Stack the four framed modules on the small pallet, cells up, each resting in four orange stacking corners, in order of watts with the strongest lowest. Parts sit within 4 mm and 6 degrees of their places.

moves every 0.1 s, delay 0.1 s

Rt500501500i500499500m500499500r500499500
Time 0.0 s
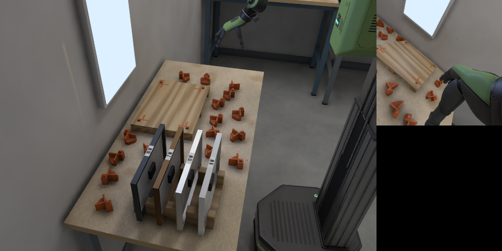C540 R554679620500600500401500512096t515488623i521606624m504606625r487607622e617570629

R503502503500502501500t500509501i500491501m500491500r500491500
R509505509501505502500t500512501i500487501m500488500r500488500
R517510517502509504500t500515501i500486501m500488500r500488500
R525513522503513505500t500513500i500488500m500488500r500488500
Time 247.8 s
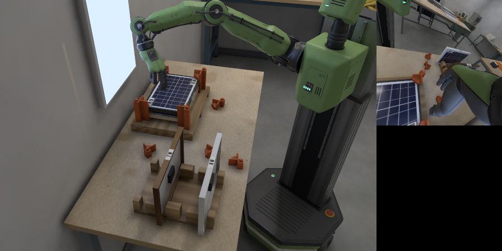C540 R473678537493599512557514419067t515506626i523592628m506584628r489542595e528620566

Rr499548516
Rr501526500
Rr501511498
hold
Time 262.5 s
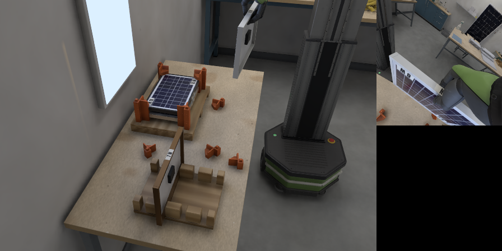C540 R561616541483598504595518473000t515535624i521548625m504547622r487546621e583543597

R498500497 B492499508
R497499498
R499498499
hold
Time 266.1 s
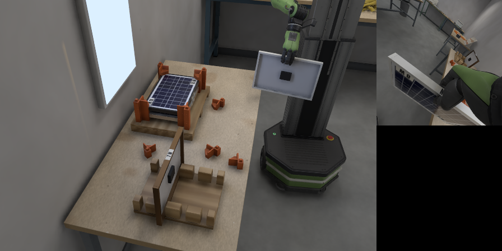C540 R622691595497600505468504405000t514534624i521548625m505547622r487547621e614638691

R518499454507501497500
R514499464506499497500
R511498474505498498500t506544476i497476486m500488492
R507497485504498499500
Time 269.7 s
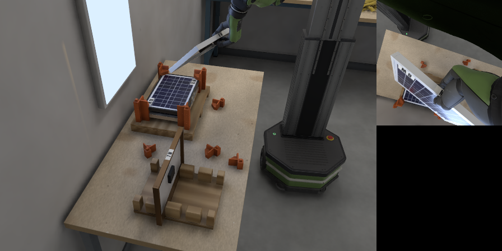C540 R531638551429555545546584471000t514535624i521549625m505548622r488546622e591607591

R461461524502489503500
R462460525501488503500
R464460525501487503500
R466462526501487503500
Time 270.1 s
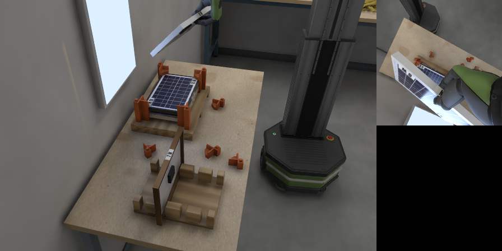C540 R510620561421553531550585481000t515535624i521549625m505548622r487546622e582596596

R470467524501488503500
R476473521501489503500
R483483516502492503500
R489492511502495503500
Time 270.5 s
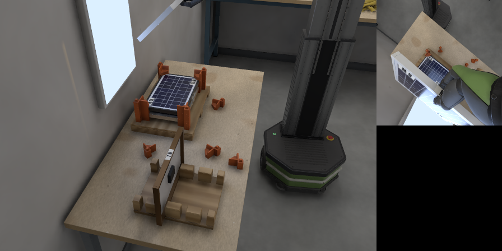C540 R498608570416552518550586490000t515535624i521549625m505548622r487546622e576587602

R496496505
R500497502501499502500
hold
R503497500
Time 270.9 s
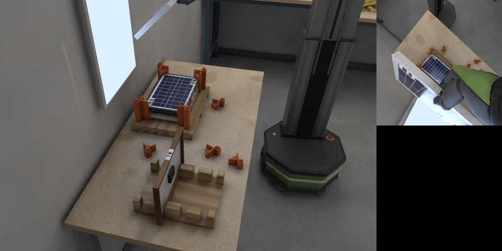C540 R494607573415550515550587494000t515535624i521549625m505548622r487546622e575586604

R503497500500500502500
hold
R502498500500500502500
R502501500e500506500
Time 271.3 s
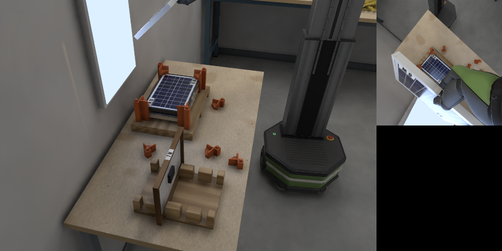C540 R494607573415550515549587494000t515535624i521549625m505548622r487546622e575586604

R503506501500500502500e500511500
R503511501e500516501
R502515501e500519500
R502519501e500521500
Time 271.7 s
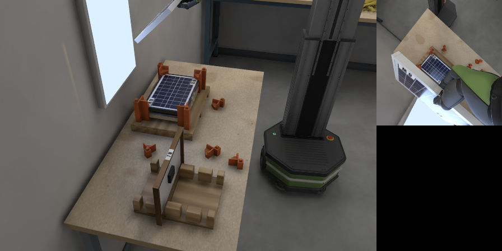C540 R494612572414549515549587494000t515535624i521549625m505548622r487546622e575590604

R502523501e500523500
R503523501e500523500
R503521501e500523500
R503519501e500522500
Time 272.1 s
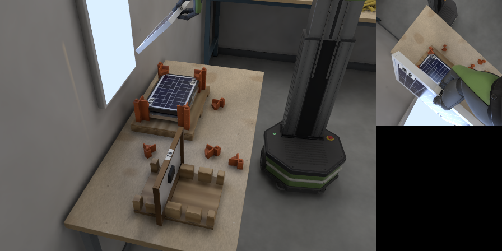C540 R494621573415550516549587494000t515535624i521550625m505548622r487546622e575600604

R503519501e500522500
R503519501e500522500
R502519501e500522500
R502519501e500522500
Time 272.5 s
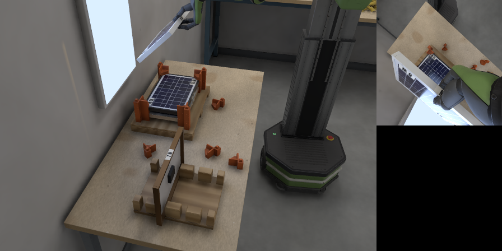C540 R494632572415550516549587494000t515535624i521550625m505548622r487546622e575610604

R503519501e500522500
R503519501e500523500
R503519501e500523500
R502521501e500523500
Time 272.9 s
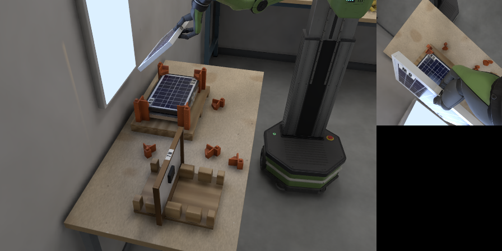C540 R494642572414549515549587494000t515535624i521550625m505548622r487546622e575620604

R502520501e500522500
R503520501e500523500
R503520501e500523500
R503520501e500522500
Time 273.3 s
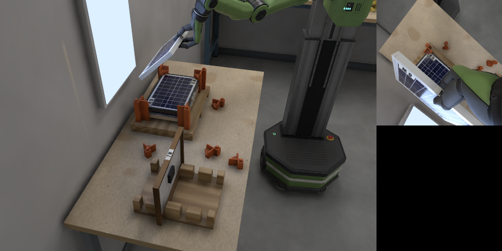C540 R494652573415550516549587494000t515535624i521550625m505548622r487546622e575630604

R502519501e500522500
R502519501e500522500
R502519501e500522500
R503517501e500522500
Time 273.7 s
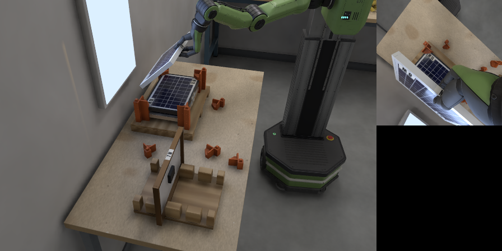C540 R494661573414550515549587494000t515535624i521550625m505548622r487546622e575640604

R503513501e500521501
R502508501e500515500
R502503500e500509500
hold
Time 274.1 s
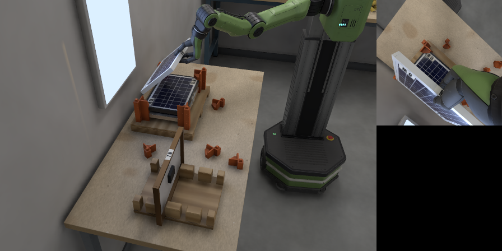C540 R494669573414549515549587494000t515535624i521550625m505548622r487546622e575648604

hold
hold
hold
R499500503500499500500t510543475i497472484m501486491r501497498
R496502504499498497500
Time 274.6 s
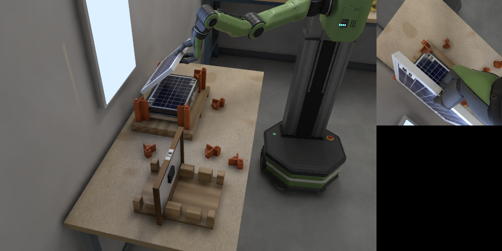C540 R494669572414549515549587494000t515535624i521550625m505548622r487546622e575649604

R496507504499498497500
R498511502500499498500m501488492
R499511501500499499500
R500508499500500500500e501500499
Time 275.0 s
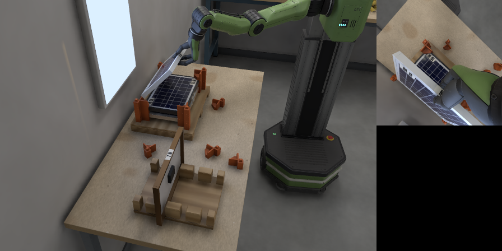C540 R492673574417554513554584494000t516535624i521550625m504548622r488546621e575646604

R501507499
R502507498501500502500t508542476m501487491r500498499
R506509497504501505500
R509511495506502508500
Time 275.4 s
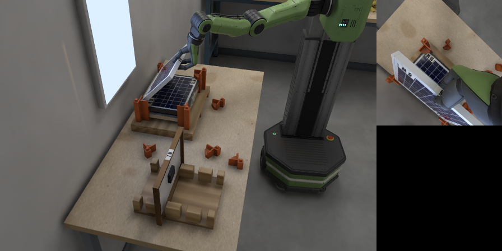C540 R492678573418555513555583495000t516535624i521549625m505548622r488546621e575646603

R511515495507501510500
R512517496508500512500m501489493
R513519499508499513500
R512520502506498513500
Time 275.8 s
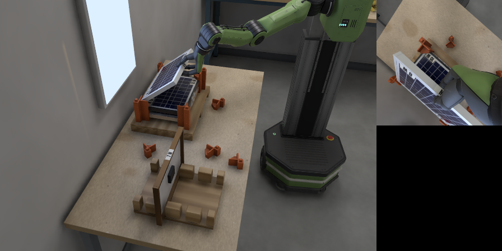C540 R496682571412544519545589501000t516535624i521549625m504547621r487545621e577660605

R510522502503499514500
R509524502499500515500t507543476m501488493
R507522502496500512500
R504519501496500509500
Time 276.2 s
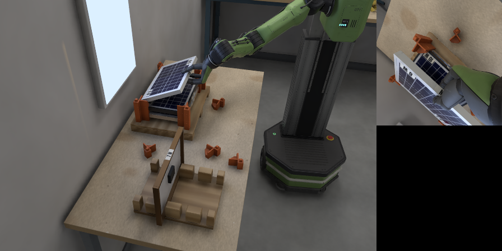C540 R501691571404520518522597507000t516534624i521549625m505547621r487545621e578675615

R501515501496500506500t508543475m501490493
R500511501497500504500
R499507501
R498504501500501500500
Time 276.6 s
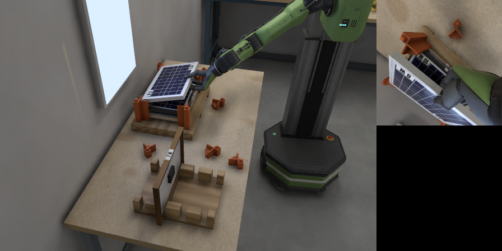C540 R503697571402510516510599501000t515534624i521548625m505547621r487546621e579681622

hold
hold
R497501499499503496500t504524491i498486494m500494497r501498499
R496500498499504495500t501500500i500499500m500499500r500499500
